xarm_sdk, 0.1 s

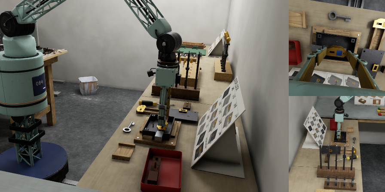R 935 -242 843, 0 0 -100, 0 100 0, 90. Base. Camera 1087 -1349 1362, -20 91 -35, 97 23 4
arm.set_servo_cartesian([935.0, -241.9, 842.6, 179.9, 0.0, 179.9])
arm.set_gripper_position(435)
base.move(0.0, 0.0, 0.0)

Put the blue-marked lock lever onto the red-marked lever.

arm.set_servo_cartesian([934.0, -242.0, 841.6, 180.0, 0.0, 179.9])
arm.set_gripper_position(379)
base.move(-0.1, 0.1, 0.0)
